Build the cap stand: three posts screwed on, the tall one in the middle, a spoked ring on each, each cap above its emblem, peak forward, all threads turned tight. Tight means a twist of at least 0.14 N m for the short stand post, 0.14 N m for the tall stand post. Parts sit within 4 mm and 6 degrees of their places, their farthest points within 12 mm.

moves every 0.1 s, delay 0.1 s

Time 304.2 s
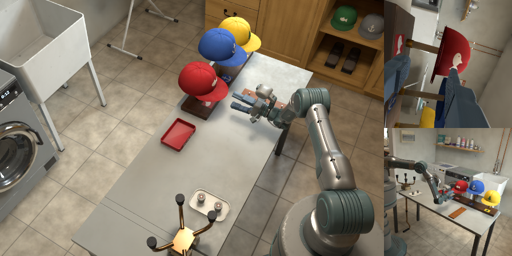C553 R553817536414490550509401495060e609741457

R529480483
R522485487
R514489491
R506494495
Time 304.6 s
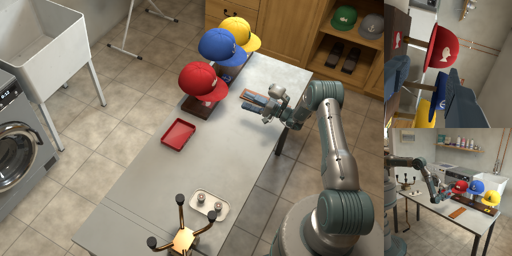C553 R562811531414490549509401495060e615733456

hold
hold
R500499498
hold
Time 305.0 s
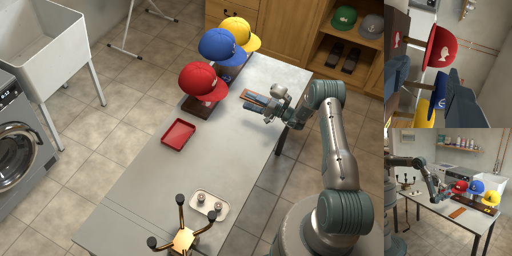C553 R563811531413489549509401495060e616733456

hold
hold
hold
hold
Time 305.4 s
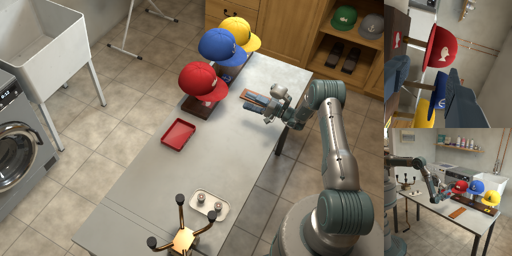C553 R563811531413489549509401495060e616733456

done
